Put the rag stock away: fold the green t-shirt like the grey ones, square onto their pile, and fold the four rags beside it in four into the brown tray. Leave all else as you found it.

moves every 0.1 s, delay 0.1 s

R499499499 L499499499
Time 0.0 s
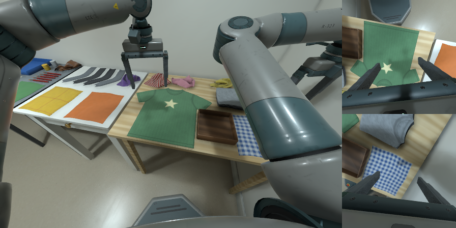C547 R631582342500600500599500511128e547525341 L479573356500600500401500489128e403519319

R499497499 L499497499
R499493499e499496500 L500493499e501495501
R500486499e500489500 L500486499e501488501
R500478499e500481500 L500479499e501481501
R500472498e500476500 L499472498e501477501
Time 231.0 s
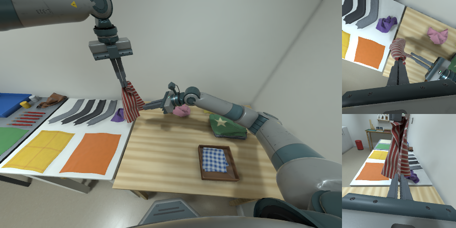C547 R465610363410540516520504598002e604601324 L449573359500600500590500544002e385510305

R500499499500500500497
hold
hold
R500499499500500500504
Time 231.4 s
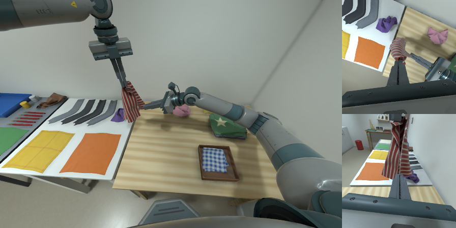C547 R465610363410540516520504598002e604601324 L449573359500600500590500544002e384510305

hold
hold
hold
hold
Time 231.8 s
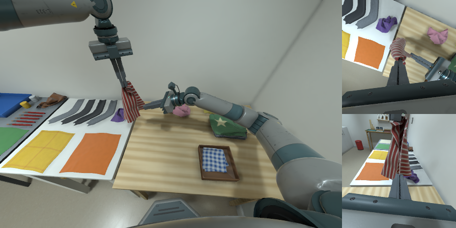C547 R465610364410540516520504598002e604601324 L449573359500600500590500544002e385510305

hold
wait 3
R501499498 L500499499500501500500
R503499498501500499500 L500500499501503500500
R504498498501500498500 L500500498501506500500
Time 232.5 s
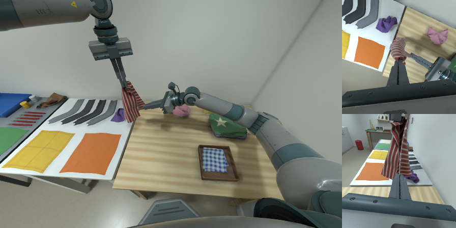C547 R465610363410540516520504598002e604601324 L449573359500600500590500544002e385510305

R506498499500500497500 L501501497500509500500
R508497498500500496500 L501502497500513500500
R510498498500499495500 L501503497500516500500
R512497498500499493500 L501504496500518500500
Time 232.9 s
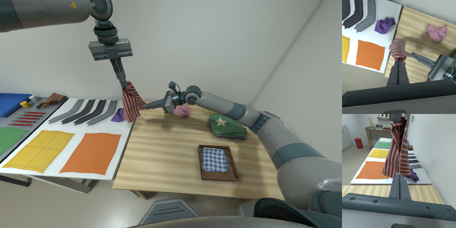C547 R467610363411543516520503598002e605600325 L450574359500600500594500535002e384511305

R513496497500498492500 L501504495500520500500
R513495497501498492500 L501504495500521499500e499506502
R514495496501498491500 L501504495500521499500
R514495496501499491500 L501505495500521499500
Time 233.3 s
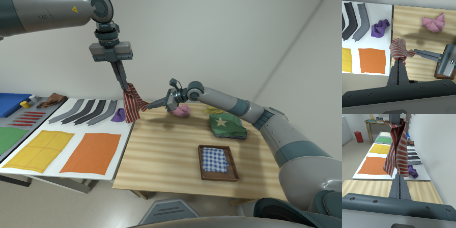C547 R471609363415550515518501598002e607594326 L450576358500600500599500513002e383513305

R515495497500499490500 L502506495500521500500
R515495497500498490500e503477507 L502507495500521500500
R515494497500498490500 L502507495500521500500
R515494496501497489500 L501506495500521500500
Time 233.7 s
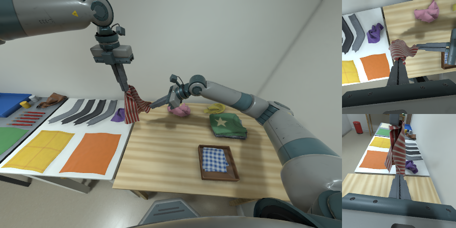C547 R476607362420559514517499599002e608588328 L450578357500600500599500488002e382515306

R516494495501497489500 L502506494500521500500
R516493495501497489500 L502507493500521500500
R517492495500498488500 L502508493500521500500
R517492494500497487500 L502509493500521500500
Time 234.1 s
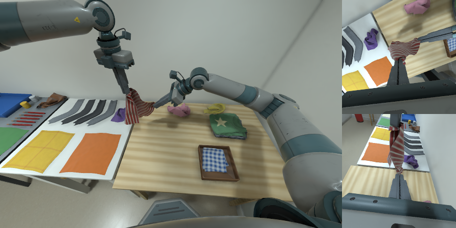C547 R481606361428568512514496599002e609580330 L451580355500600500593500463002e381518306

R518491494501497487500 L502509493500521500500
R518491493501496486500 L502510493500521500500
R518490493500496486500 L502510493500521500500
R518490492500496485500 L502511492500521500500
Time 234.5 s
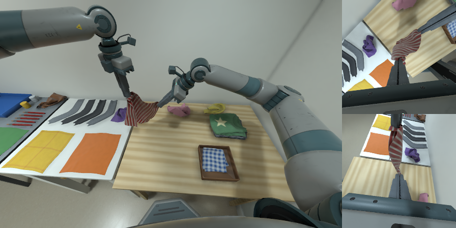C547 R487603359438578511510494599002e608572332 L452584354500600500581500442002e380521307

R518489492500496485500 L502511492500521500500
R519490492500496484500 L502511492500521500500e498508501
R519489491500496484500 L502511492500522499500
R519489491499495483500 L502511491500521499500
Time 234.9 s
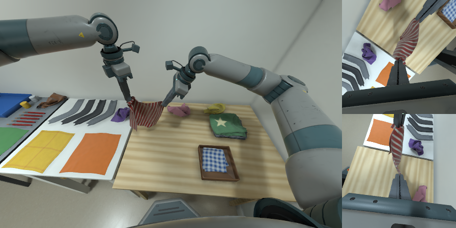C547 R493600357452588508504493600002e606563335 L452588351500600500564500423002e379524307

R519489492499495483500 L503512491500521500500
R518490491499495482500 L504512491500521500500
R519490491499495482500 L504513491500521500500
R518489491498496482500 L504512490500520500500
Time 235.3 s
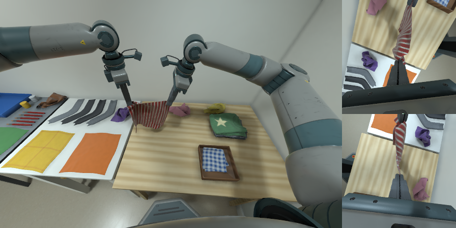C547 R500596354470595505497494600002e601554338 L453592349500600500543499410002e379527308

R517490491498496482500 L504512490500519500500
R514491491498496484500e481476505 L503510491500516500500
R512493492498497487500e483482504 L503509493500514500500
R510494494499498490500e488483502 L502506494500510500500
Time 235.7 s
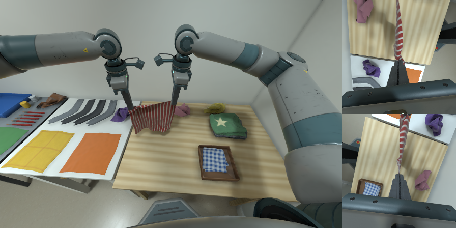C547 R506593352490599502491497600002e594545340 L455596346500600500521499402002e378530308

R508496496499499493500e491486501 L501504495500507500500
R506497498500499495500e496489500 L500502497
hold
R502499499
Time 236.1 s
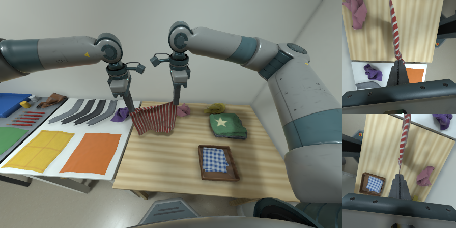C547 R508592350499600500489500599002e591540340 L456598345501600500511500401002e378532309

hold
hold
hold
hold
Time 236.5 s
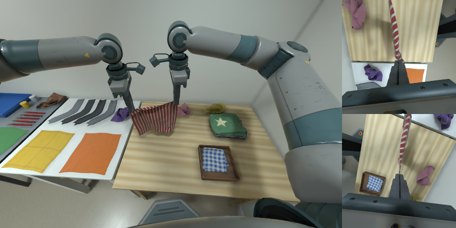C547 R508592350500600500488500599002e591539340 L456598345501600500511499401002e378532309

hold
hold
hold
hold
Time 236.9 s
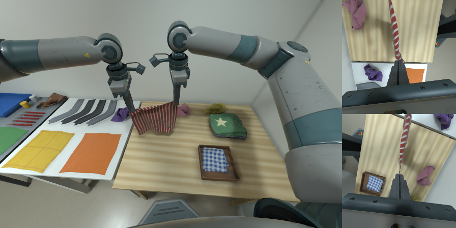C547 R508592350500600500488500599002e591539340 L456598345501600500511499401002e378532309

hold
hold
hold
hold
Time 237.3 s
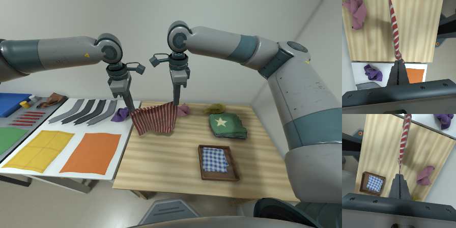C547 R508592350500600500488500599002e591539340 L456598345501600500511499401002e378532309

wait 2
R502499500
R501500505 L498499503
R501500511 L497499509500499501500
R499501520500499500500 L496500518500498501500
R498502529 L496501526
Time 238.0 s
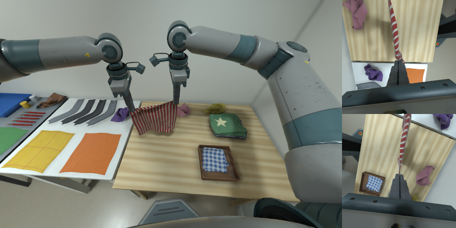C547 R508592352500600500488500599002e591539340 L455598346501600500511499401002e378532309

R497503538500498499500 L496503534500498501500e513502510
R497504544500498499500 L495504539500497501500
R497506546 L495505541
R497507545501498500500 L496506540501497501500
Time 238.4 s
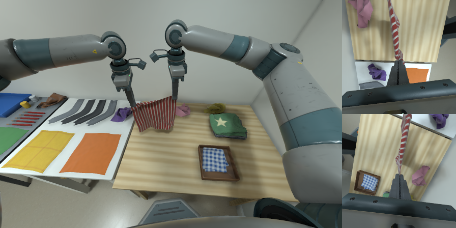C547 R506593363500600499486501599002e587541341 L455599356501600499513499401002e382533312

R497509540501498500500 L496507536501497501500
R498509535 L497508531501497501500
R498511529501498500500 L497509525501497501500
R499511524 L498510520
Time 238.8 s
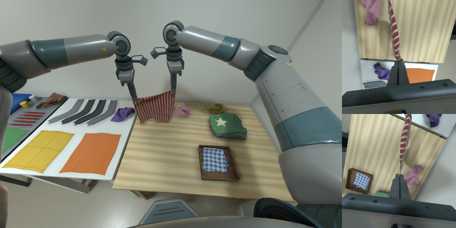C547 R505596377500600499484502599002e581543343 L454602369501600499516499401002e387535315

R499512519 L499511516501498501500
R500512514501499500500e493504501 L499511512
R500513509e495506501 L500512508501499501500
R501513504502499500500e498507501 L500513503501499501500
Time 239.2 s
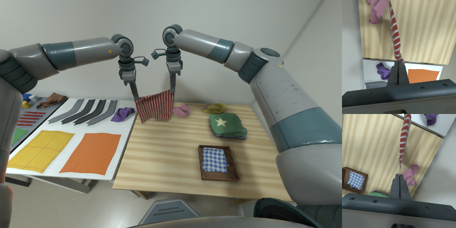C547 R504600384500600499483501598002e578545343 L453606375500600499518499402002e391537318

R502515495504500500500e508510499 L501514495503499501500
R503517486506500501500 L502516488506500502500
R505518478508500502500 L503517480508500502500
R506517472509500502500 L504517476509500502500
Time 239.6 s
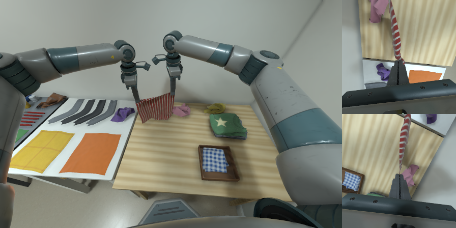C547 R505605384500600503482497598002e580547343 L454611375499600502519502402002e390539317

R506517470509500502500 L505516474509500501500
R506516470508500501500 L504514475508500501500
R506516471507500501500 L504513476507500501500e492501495
R506515471506500501500 L504512476506500501500e493503496
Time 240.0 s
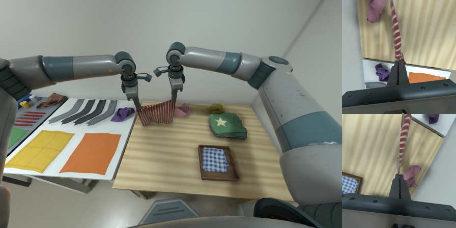C547 R506611375498599514482486597002e589551342 L455617367497599513518514403002e384541315

R506515471504500501500 L504512476505500501500e495503497
R506515471503500501500 L505513476504500501500
R506516472 L504515476
R506518472 L504516476
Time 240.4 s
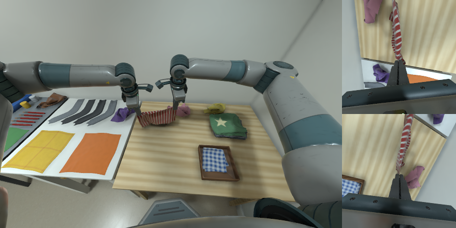C547 R508616366497598520483480596002e594554340 L456621360496598520518520404002e382542313

R506519473 L504517476
R505520473 L504518475
R505520473 L504518475
R505521473e503512498 L504519475
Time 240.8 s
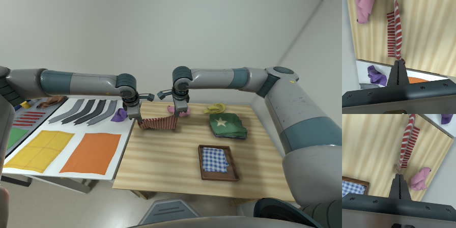C547 R510623357496598520483479596002e597558339 L458627352496598521518521404002e381545313

R505522473 L504520475
R505522474 L504520475
R506523475 L504521476
R506523475 L505520476
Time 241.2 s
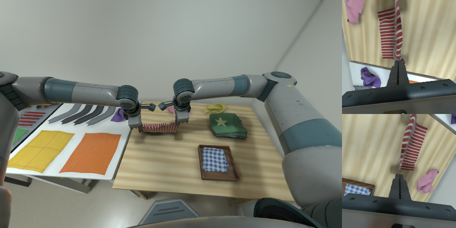C547 R511630348496598520483479596002e598563338 L459634344496598521518521404002e381550314

R506522475 L505520476
R505522474e500512498 L504520476e504514503
R505523475e500517497 L504520476e504514502
R505523475 L504520476e503515502
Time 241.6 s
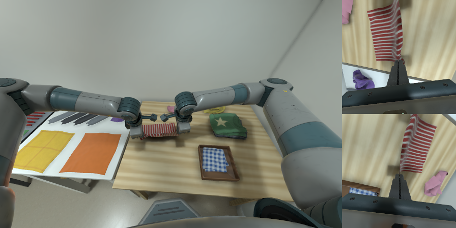C547 R513638340496598520483479596002e599568337 L461641336496598521518521404002e382555314

R505524475 L504521476e504518502
R505523476 L504520476
R505523476 L504521476
R505523476 L504520476
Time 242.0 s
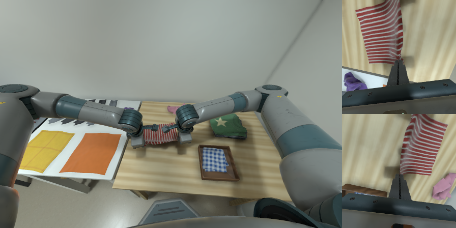C547 R514647332496598520483479596002e599575336 L462649328496598521518521404002e383561315

R505523475 L504520476
R505523475 L504520477
R504522476 L503520477
R504520478 L503518478
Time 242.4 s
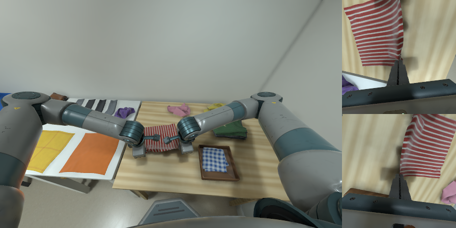C547 R516655324496598520483479596002e599583334 L464656320496598520518521404002e385568316

R504517481 L503515481
R504514484 L503512484
R503510488 L502509488e504507501
R502507492 L501506492
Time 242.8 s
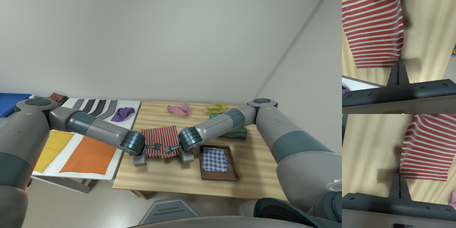C547 R517661317496598520483480596002e599589332 L465661314496598520518521404002e387575315

L500503496
hold
R500500499
hold
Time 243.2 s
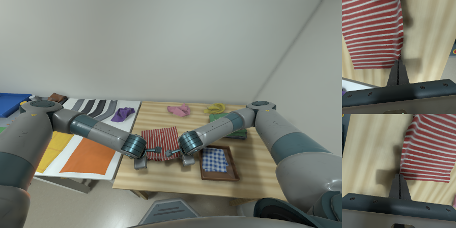C547 R517664315496598520483480596002e599591332 L465664312496598520518521404002e388577316

L499499499
hold
R501499500500500499522 L499499499500500500522
hold
hold
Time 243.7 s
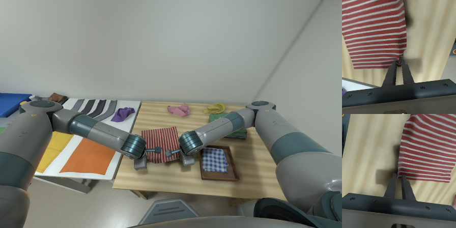C547 R517664315497598520483480596024e598591332 L465664312496598520518521404024e388577316

R499499499
hold
hold
hold
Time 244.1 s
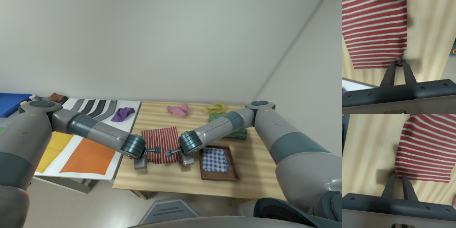C547 R517664315497598520483480596024e598591332 L465664312496598520518521404024e388576315

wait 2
R501499497499500500500 L501498498499500500500
R501498494498500500500 L501496496498500500500
R502496491495500500500 L501493494496500499500
R502492490492500499500 L501488493494500499500
R501480493488500498500 L500479495490500498500
